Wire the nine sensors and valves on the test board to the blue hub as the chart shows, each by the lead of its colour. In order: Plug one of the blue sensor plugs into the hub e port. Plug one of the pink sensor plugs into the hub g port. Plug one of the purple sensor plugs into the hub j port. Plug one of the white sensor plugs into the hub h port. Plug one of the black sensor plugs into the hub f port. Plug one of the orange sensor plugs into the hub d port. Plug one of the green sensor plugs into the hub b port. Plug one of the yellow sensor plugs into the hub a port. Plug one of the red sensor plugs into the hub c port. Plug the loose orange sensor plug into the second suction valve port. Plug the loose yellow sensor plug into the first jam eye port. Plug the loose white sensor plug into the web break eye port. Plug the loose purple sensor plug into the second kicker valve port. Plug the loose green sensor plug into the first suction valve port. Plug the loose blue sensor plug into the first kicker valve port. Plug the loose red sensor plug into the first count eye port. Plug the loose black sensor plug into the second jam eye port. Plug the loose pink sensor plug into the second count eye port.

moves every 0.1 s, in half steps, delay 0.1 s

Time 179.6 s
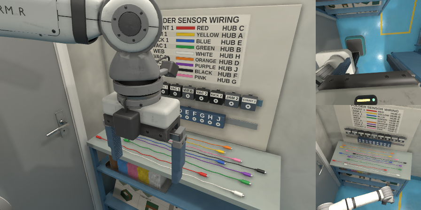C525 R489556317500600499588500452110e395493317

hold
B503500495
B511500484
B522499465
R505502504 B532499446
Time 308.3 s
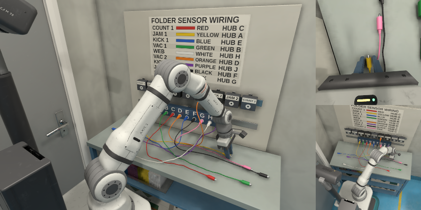C525 R580661447526597500441516421024e507541409

R491500505
hold
hold
R500500500500500500476
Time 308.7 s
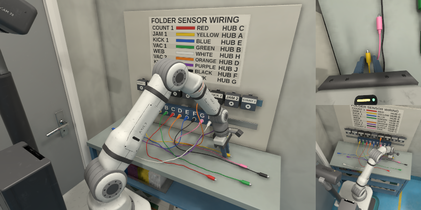C525 R578660449526597500441516421024e506541410

hold
hold
hold
hold
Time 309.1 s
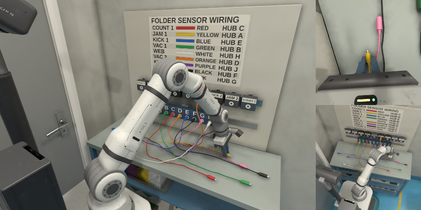C525 R578661449526597500441516421014e506541410

hold
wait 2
R500486497500498500500
R500470494498494501500
R504442486498488501500
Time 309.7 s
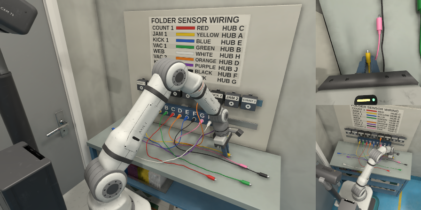C525 R578659449526597500441516420013e505540409

R509420479498484501500
R511404473498478501500
R505398469498472501500
R488400471498470501500
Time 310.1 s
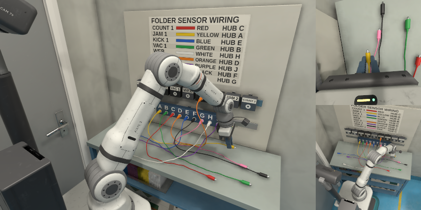C525 R580642444525597502453514413013e500534403

R467406473497470500500
R442416478496470501500
R425424482496472501500
R412432485497472503500
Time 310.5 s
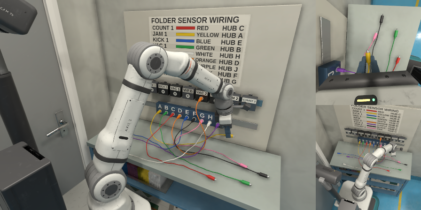C525 R571623439524597506472512405013e488525394

R404438489498470501500
R401444492498470501500
R398450494496470501500
R397452498496470501500
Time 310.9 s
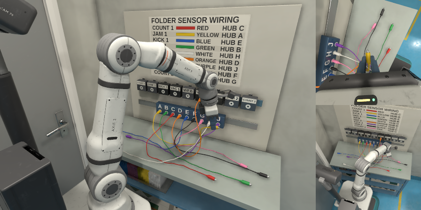C525 R552611437522597509493511401013e470518385

R396454501497472503500
R397456508498472501500
R396460517498470501500
R397464530496470501500
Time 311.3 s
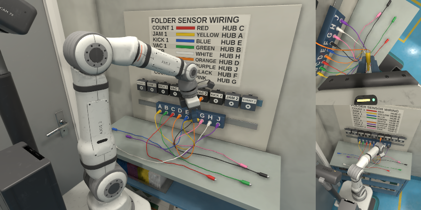C525 R531601438520597511514509401013e453515375

R399468541496470501500
R405474554498470501500
R411480565498470501500
R418486577498472501500
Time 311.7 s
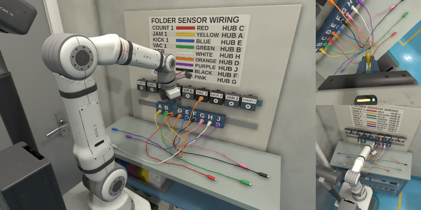C525 R510595446518598513535506406013e445515366

R426494586497472500500
R435500594497470500500
R442504601497470500500
R450508605500470500500
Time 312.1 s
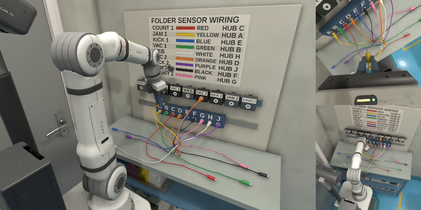C525 R495594463516598514554504416013e449515370

R455512608500470500500
R458512609500472500500
R462512610499472498500
R465514611499470498500
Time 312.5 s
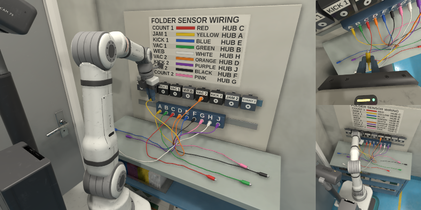C525 R486596485513598516570502429013e454516386

R470512607500470497500
R476510599502474499500
R483508585502480499500
R491506567500486500500
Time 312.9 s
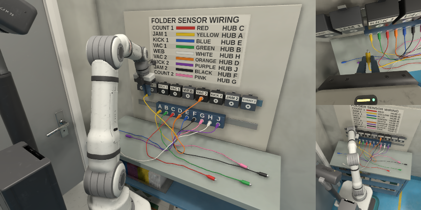C525 R480598506511598517583501444013e456520404

R497504552500490500500
R501502536
R501500520500498500500
R501498510
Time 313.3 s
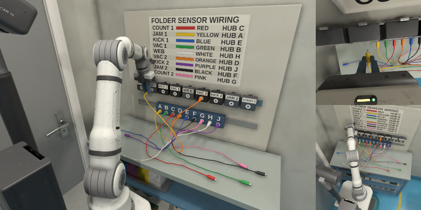C525 R479599516510598518586500449013e458525415

hold
hold
hold
hold
R508500509502498499500
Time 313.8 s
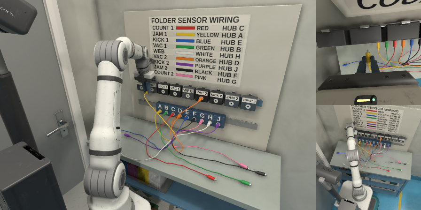C525 R479599517510598518586500449013e458525416

R514500520
R515500524
R511500519
R509498516
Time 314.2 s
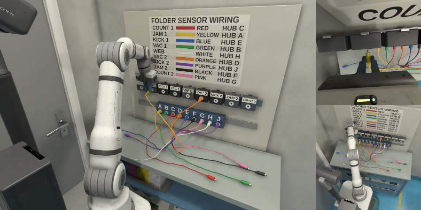C525 R481599520511598518587500450013e459527419

R509498516
R510500518
R511500519504500499500
R511500519
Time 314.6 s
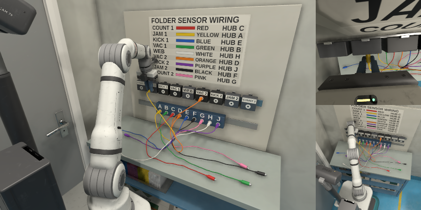C525 R483599523510598517587500450013e460529422

R511500519
hold
hold
R509500514
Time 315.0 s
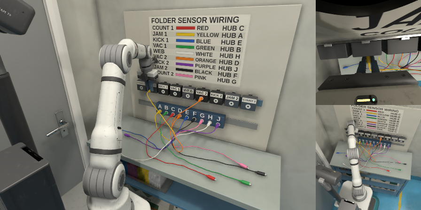C525 R483599523510598516586500450013e460530423

R504500507
R503500503
R500500500
hold
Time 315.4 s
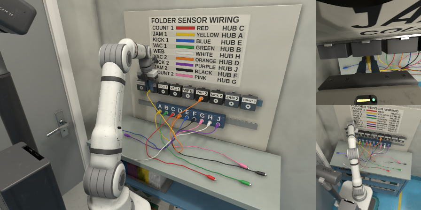C525 R483599523510598518586500450013e460529422

hold
R499498498
R497498497
hold
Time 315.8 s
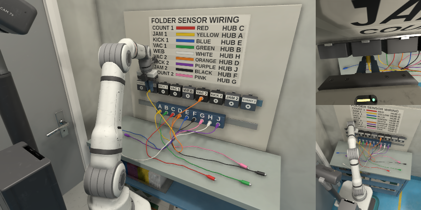C525 R483599523511598519587500450013e460528421

hold
R497500497500500500511
hold
hold
hold
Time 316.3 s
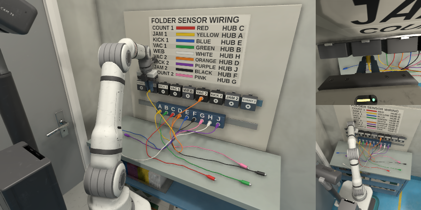C525 R483599523511598519587500450017e459528421

hold
hold
R497494497
R495484491500498500500
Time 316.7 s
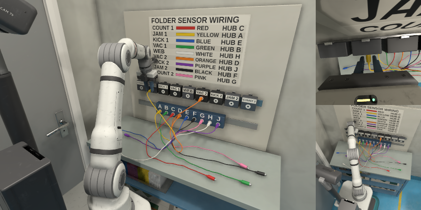C525 R483599523511598519587500450024e459528421

R483470480500492500500
R468458462500484500500
R451456445502478499500
R436464431503472497500
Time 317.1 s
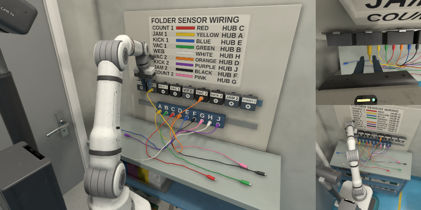C525 R478593517509598520590500457024e458525416

R427482423504468499500
R423498418503468500500
R425514417503468500500
R426528421503468500500
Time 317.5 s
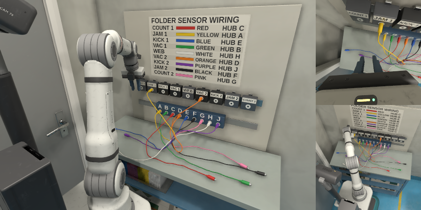C525 R463590501506597525597500478024e452518397

R427542426503466500500
R432554429503466500500
R435564432503468500500
R437570435503468500500
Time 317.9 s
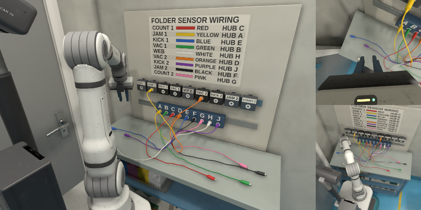C525 R450598487500596527600500499024e450515381

R441576440503466500500
R445580444503466500500
R449586449501468502500
R450590453503468503500
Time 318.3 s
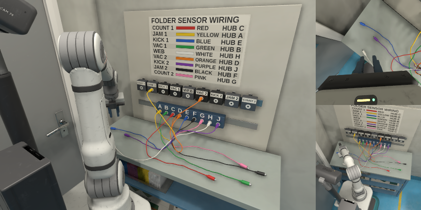C525 R438613474494595529597499522024e449515374

R456596464504468502500
R465600474504466502500
R478600492501468502500
R492594512501470502500
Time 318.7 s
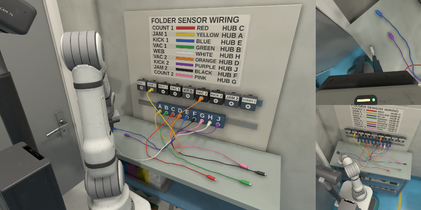C525 R429633466486595529590500545024e448515381

R505578527503474503500
R513556534504478502500
R513534531503484500500
R510518521503488500500
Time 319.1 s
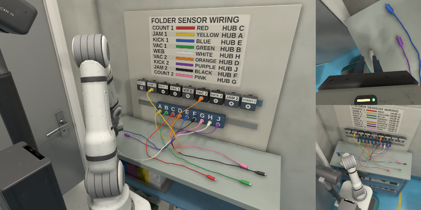C525 R429651471479594527579500561024e447519400

R505508512
R504502505
hold
hold
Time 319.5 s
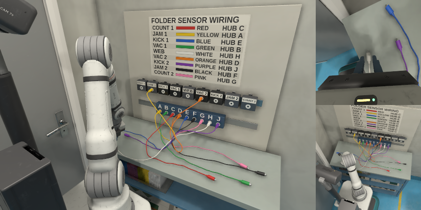C525 R430652473478594527576500564024e447520405

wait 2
R502506499
R503516497
R503526497
R502532499
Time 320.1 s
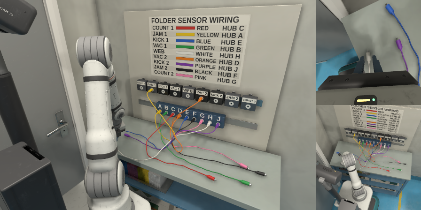C525 R431654473478594527577500564024e448521406

R502528499
R500520500
hold
hold
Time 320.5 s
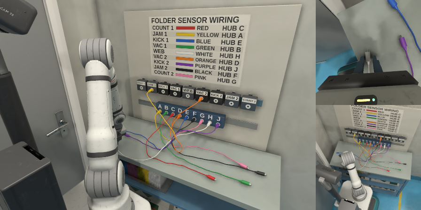C525 R431659473478594527577500564024e447523411

hold
R500500500500500500476
R500500500
hold
hold
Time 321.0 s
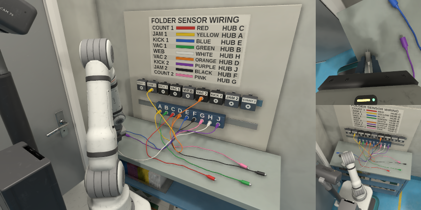C525 R431660473478594526576500564015e447523412

hold
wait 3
R498486501
R496470501498504501500
R491442505498510501500
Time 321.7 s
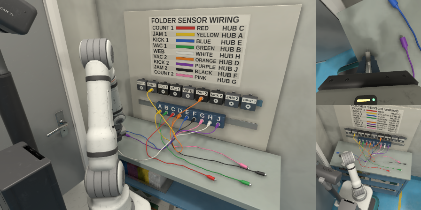C525 R431659473478594527577500564013e447523411

R485420510500516500500
R480402514499522498500
R480394517499526498500
R497392518500530500500
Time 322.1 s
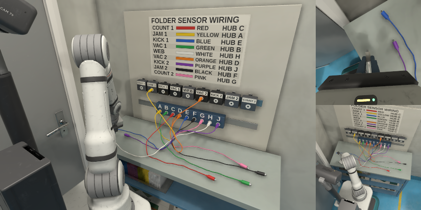C525 R428644475481594529583500556013e447518397

R519394516500530500500
R545400509498530501500
R565408506498530501500
R581416503500528500500
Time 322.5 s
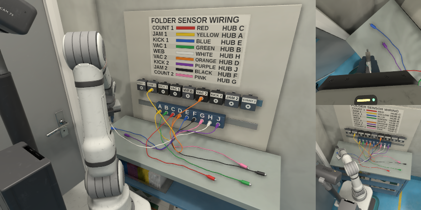C525 R431622478487594532593500538013e448515382

R588422499502528499500
R594430497499528498500
R600438497499530498500
R604444499500530500500
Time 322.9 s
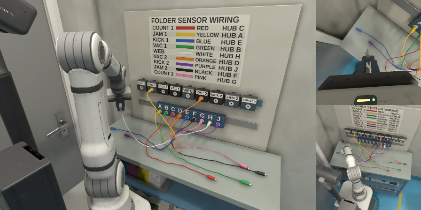C525 R448605478493594534598500518013e450515372

R607450496500528500500
R611458495499528498500
R614466495499528498500
R615476497500528497500
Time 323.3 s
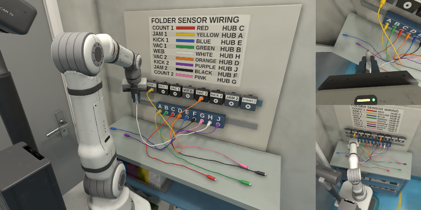C525 R470594478500594534600501498013e449515370

R617486496502528499500
R619496499500530500500
R620504503499530498500
R617514511499528498500
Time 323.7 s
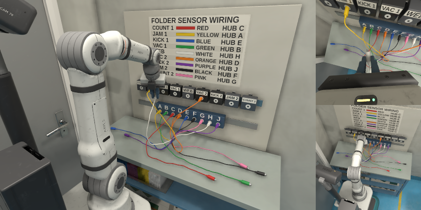C525 R494590477507594534597501477013e451515375

R613520520500528500500
R604526530502526499500
R589530537500524497500
R565528540500518497500
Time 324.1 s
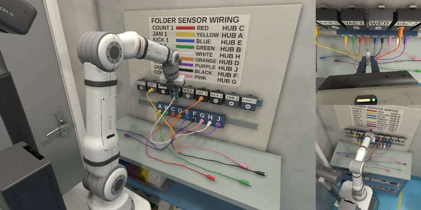C525 R518594480513594531591501458013e460516386

R545524538500512500500
R526518528500506500500
R514510517
hold
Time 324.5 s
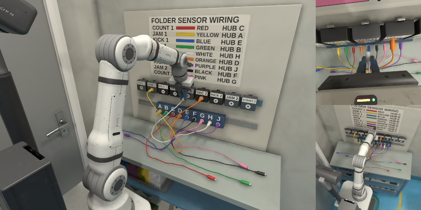C525 R528599488517594529586500450013e467519396

R501500502
hold
hold
hold
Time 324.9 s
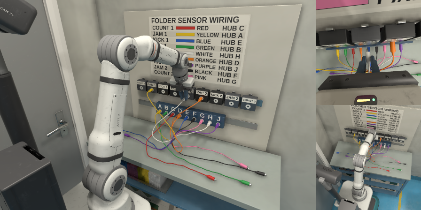C525 R529599489517594529586500450013e467519397

R501500502
R505500509502500499500
R510500515504500499500
R511500517
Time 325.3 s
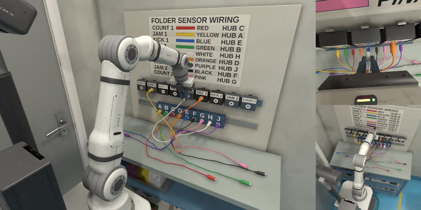C525 R529599489517594530586500450013e468520398

R510500515
R511500517
R510498518
R511498519
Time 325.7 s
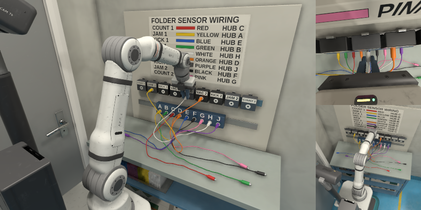C525 R531599493517594531586501450013e470521400

R512500521
R512500521
R512500521
hold
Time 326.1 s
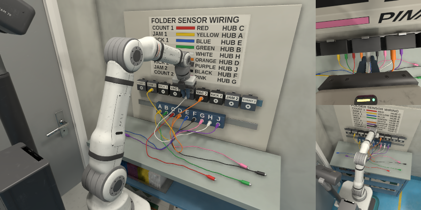C525 R532599494516594529586501450013e471522403

hold
R509504514
R505504506
R503504503
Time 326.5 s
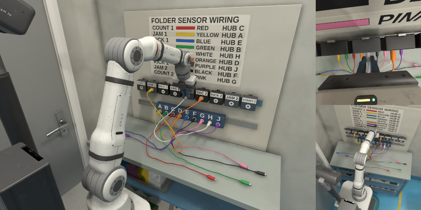C525 R532599494516594529586501450013e471522403

R500504500
hold
hold
R499504498
R499504496
